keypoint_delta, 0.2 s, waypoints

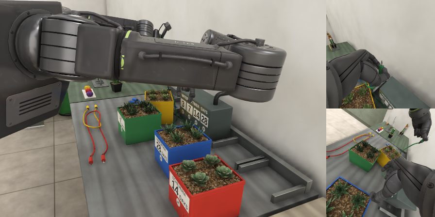R 71 281 779, -15 97 -17, -39 10 92, 44, tips 13 0 101, 12 78 102, 5 36 62, -8 33 55, -18 33 50. L 71 203 1040, 72 70 0, -5 5 -100, 0, tips 24 -32 89, 16 -48 90, 6 -38 53, -8 -36 47, -18 -35 42. Base. Camera 1300, 0 38 92, 100 -1 0

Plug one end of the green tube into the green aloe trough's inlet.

R500500499499501504502500496t500500500m500500499r500500500l500500500 L505495510510491504510489504t495479485i507523478m500500500r500501501l500500500 B500499501
